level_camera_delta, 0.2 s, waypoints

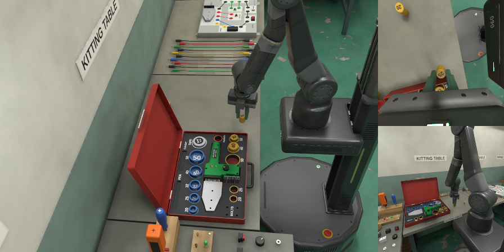R 121 1110 1103, 0 100 0, 94 0 -33, 24. Base. Camera 1191, -7 72 69, 100 9 0

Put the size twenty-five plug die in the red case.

R492478462500500500490 B500500500
